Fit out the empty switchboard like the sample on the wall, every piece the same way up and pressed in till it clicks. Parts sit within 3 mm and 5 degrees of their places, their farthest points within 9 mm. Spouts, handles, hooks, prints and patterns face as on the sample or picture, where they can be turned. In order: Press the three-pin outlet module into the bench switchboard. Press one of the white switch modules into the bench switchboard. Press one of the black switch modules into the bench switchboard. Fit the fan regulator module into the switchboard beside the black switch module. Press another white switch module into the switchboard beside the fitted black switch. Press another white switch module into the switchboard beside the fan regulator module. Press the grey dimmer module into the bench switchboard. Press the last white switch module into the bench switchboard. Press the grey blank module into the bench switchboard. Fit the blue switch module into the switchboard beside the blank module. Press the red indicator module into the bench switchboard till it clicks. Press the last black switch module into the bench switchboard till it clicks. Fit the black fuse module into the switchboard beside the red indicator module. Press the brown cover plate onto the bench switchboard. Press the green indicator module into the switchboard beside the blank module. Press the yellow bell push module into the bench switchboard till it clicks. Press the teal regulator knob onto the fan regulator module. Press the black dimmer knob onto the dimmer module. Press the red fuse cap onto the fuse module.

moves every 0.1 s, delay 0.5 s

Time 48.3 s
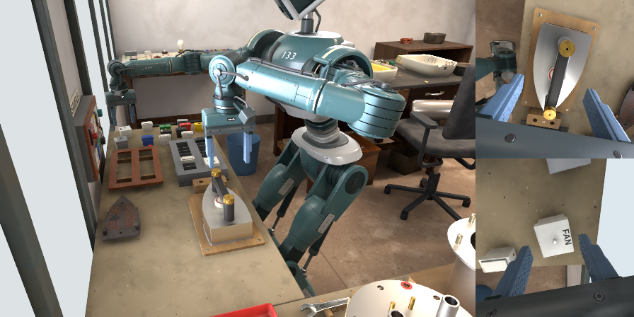C527 R385627575500600500411500454058e453571606 L495593426500600500404500472075e563552398

hold
hold
R500500500500499500478
hold
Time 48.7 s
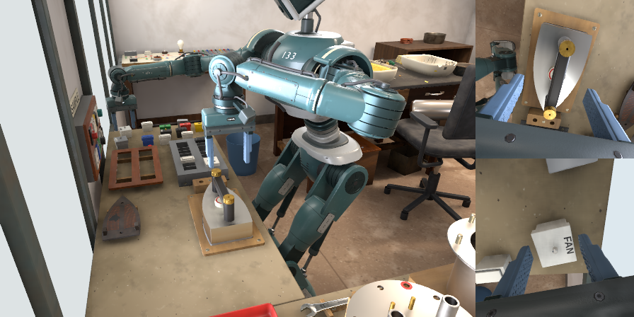C527 R385632575500600500411500454058e454574605 L495593426500600500404500472075e563552398

hold
hold
hold
hold
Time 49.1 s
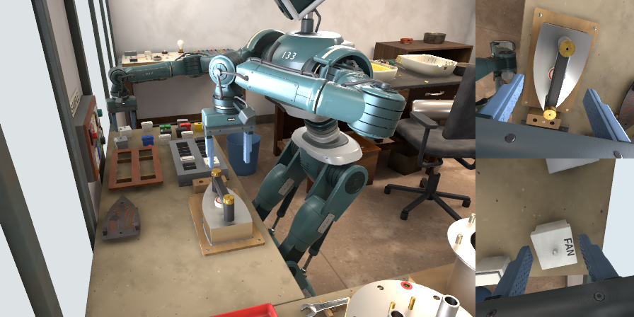C527 R385633575500600500412500453057e454574605 L495593426500600500404500472075e563552398

R502495498500501500500
R507489495
R517477489500501500500
R527468483499503500500
R536468478499503500500
R541475475500503499500
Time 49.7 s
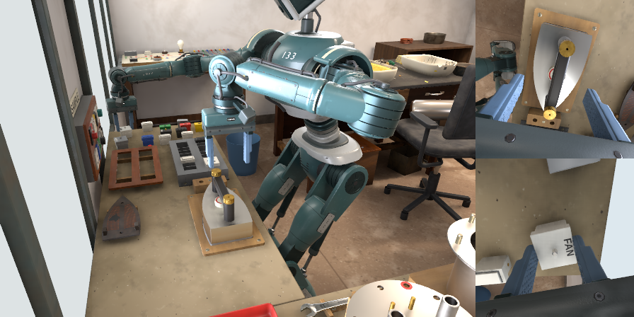C527 R385633575500600500412500453044e454574605 L495593426500600500404500472075e563552398

R542486473500504499500
R542495473500504499500
R543500473499504499500
R542501473499504499500
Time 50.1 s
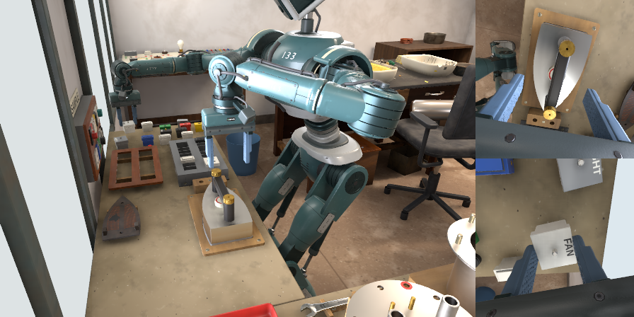C527 R392624571499600500411499455044e456572611 L495593426500600500404500472075e563552398

R543502473500504499500
R542502473500504500500
R543502473500503500500e497502494
R542502473500503499500
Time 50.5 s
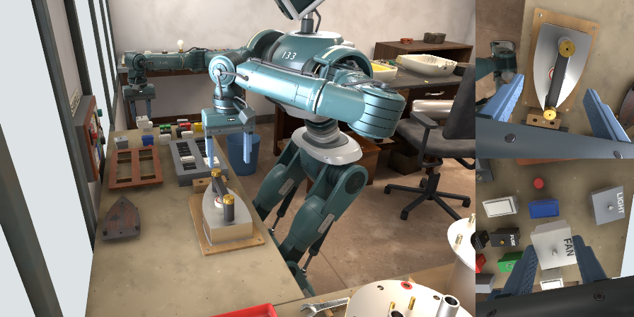C527 R407617561499600501409499459044e458571617 L495593426500600500404500472075e563552398

R538502475499504499500
R534503478
R524502485500502500500
R514502492
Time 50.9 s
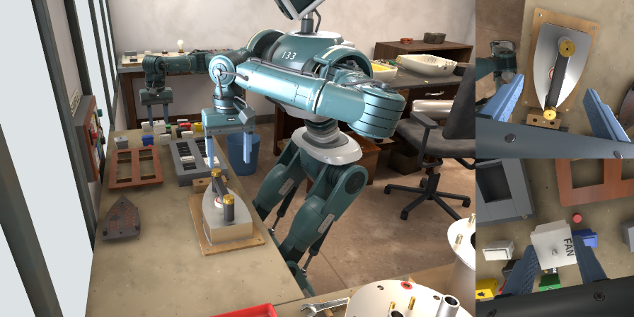C527 R428617548499600500406499466044e459573617 L495593426500600500404500472075e563552398

R506501497
hold
R500500499
hold
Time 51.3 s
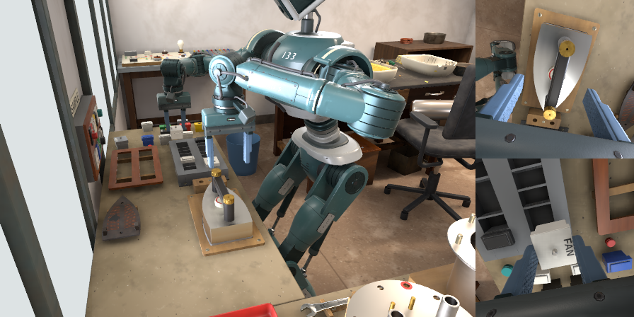C527 R445618538499600500405499470044e457575612 L495593426500600500404500472075e563552398

hold
hold
R499504500
R499509500500501500500
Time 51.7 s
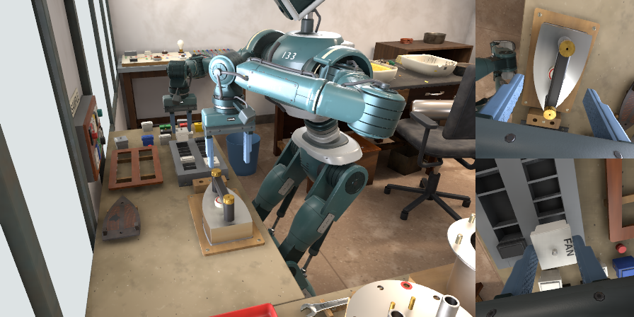C527 R449618536499600500404500471044e456576610 L495593426500600500404500472075e563552398

R499511500
R499511500
R500512500
R500512500
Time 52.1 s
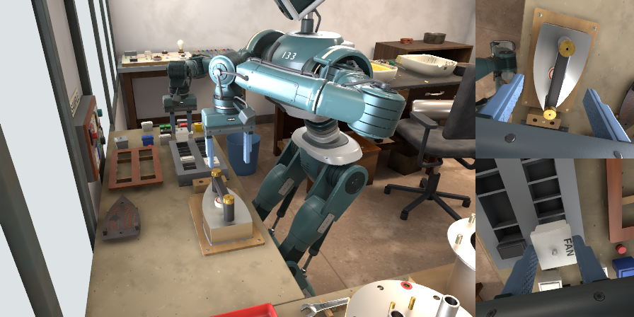C527 R449619536499600500404499471044e456576610 L495593426500600500404500472075e563552398

R500513500
R500514500
R500515500
R500514500
